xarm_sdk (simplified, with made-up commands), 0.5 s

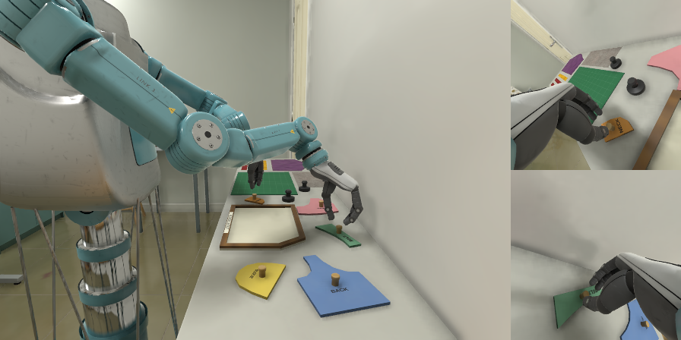R 593 -114 49, 0 0 -100, 79 -62 0, 24, tips 15 27 125, 21 66 125, 4 66 125. L 421 174 62, 0 0 -100, -48 -88 0, 24, tips 15 -28 124, 21 -66 126, 4 -66 125. Base. Camera 308 -752 319, 12 97 -22, 99 -13 -1
right.set_servo_cartesian([592.7, -113.6, 49.0, -180.0, 0.1, 51.8])
right.set_gripper_position(210)
right.move_thumb(15.1, 27.3, 124.5)
right.move_index(21.1, 66.1, 125.4)
right.move_middle(4.2, 65.9, 125.4)
left.set_servo_cartesian([420.7, 174.4, 61.6, 179.9, 0.0, -28.7])
left.set_gripper_position(208)
left.move_thumb(14.9, -27.7, 124.3)
left.move_index(21.1, -65.9, 125.6)
left.move_middle(4.2, -66.5, 125.3)
base.move(0.0, 0.0, 0.0)

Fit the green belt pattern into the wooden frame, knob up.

right.set_servo_cartesian([592.6, -113.5, 23.7, -180.0, -0.1, 51.9])
right.set_gripper_position(203)
right.move_thumb(15.1, 28.2, 124.0)
right.move_index(21.0, 65.9, 125.6)
right.move_middle(4.2, 65.6, 124.9)
left.set_gripper_position(210)
left.move_thumb(14.8, -26.8, 124.4)
left.move_index(21.0, -66.1, 125.7)
left.move_middle(4.3, -66.7, 125.4)
base.move(-0.1, 0.1, 0.0)
